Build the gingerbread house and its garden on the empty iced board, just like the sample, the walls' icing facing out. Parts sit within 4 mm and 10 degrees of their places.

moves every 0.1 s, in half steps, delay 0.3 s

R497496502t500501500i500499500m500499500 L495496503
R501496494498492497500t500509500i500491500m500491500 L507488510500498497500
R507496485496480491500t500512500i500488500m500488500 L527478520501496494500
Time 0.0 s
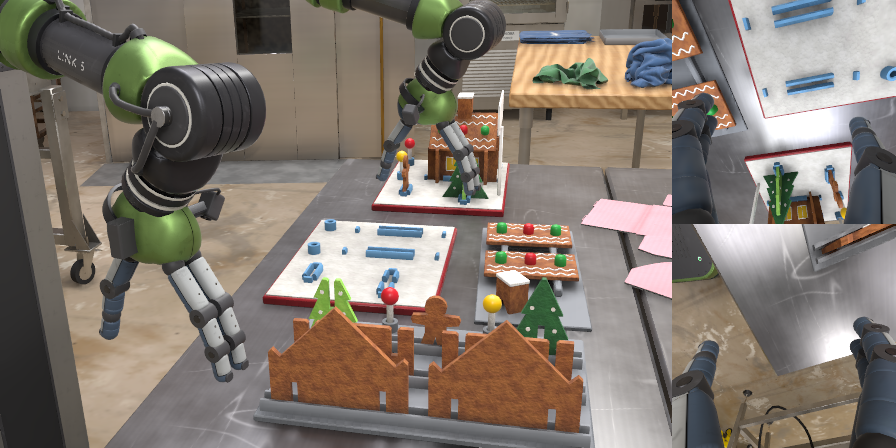C519 R454587411500600500586500450126t500425646i512574647m488574647e404501452 L528587534500600500414500550126t500575645i512426647m488426647e471497559

R507492475495460489500t500511500i500489500m500489500 L555460539501490487500
R502486472495442489500t500510499i500490499m500490499 L582442559502486482500
R496476471494428492500t500511500i500489500m500489500 L599428579502482479500
R491466470491420494500t500511500i500489500m500489500 L608420592503480476500
R491458470485414493500t500512500i500488500m500488500 L606418604504478475500
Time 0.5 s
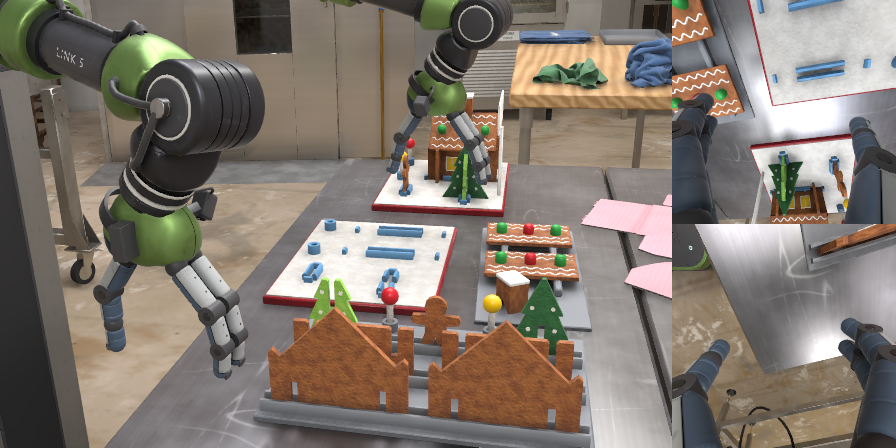C519 R455586407505600498594494467104t500439646i512560647m488560647e403502453 L537582540506600501411505546126t500575645i512426647m488426647e473495562

R492454471480410492500t500511500i500489500m500489500 L602416611506476474500
R494456477476406490500t500511500i500489500m500489500 L592418618506476474500
R496458483476402490500t500511500i500488500m500488500 L585418626506474474500
R496464491477402492500t500512500i500488500m500488500 L574422634506472474500
R499468498479406495500t500512500i500488500m500488500 L566424640506470474500
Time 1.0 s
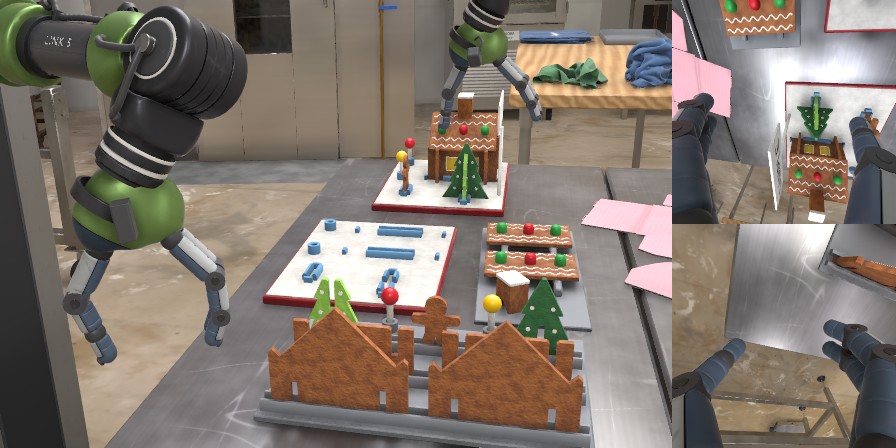C519 R455578400514599494594489531070t500456646i512543647m488543647e394513461 L560565562523597506407520532126t500575645i512426647m488426647e481490572

R500476503480420497500t500512500i500488500m500488500 L553430646504470475500
R501482504486440498500t500513500i500488500m500488500 L542436655503468473500
R500490503489462498500t500505499i500496499m500496499 L525448662503466473500
R498494501494482499500t500513496i500490497m500490497 L507460667501464474500
Rt500504499i500497499m500497499 L484474666501462477500
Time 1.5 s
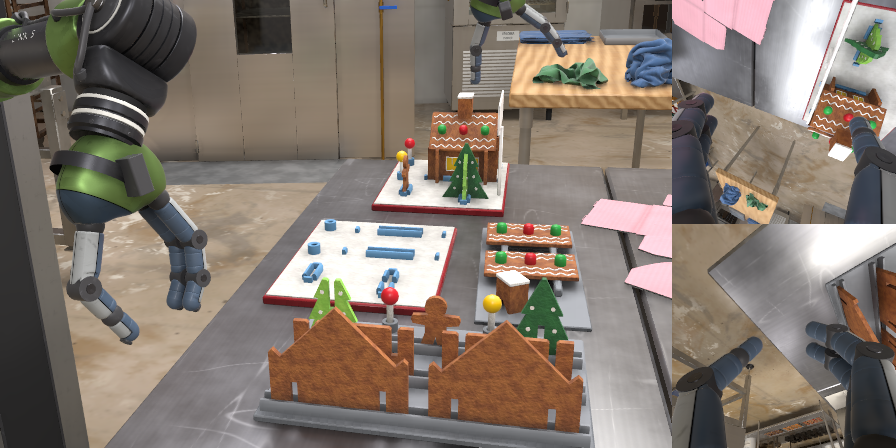C519 R455571399523597492556494583035t500474646i512525647m488525647e382522470 L575549592538591516408536512126t500575645i512426647m488426647e483489586

Rt500510497i500492498m500492498 L466488665498462480500
Rt500497502i500501502m500501502 L444508658497462482500
Rt500502500i500498500m500498500 L426524651496462483500
Rt500495502i500503501m500503501 L408540640492464486500
L395552625492466489500
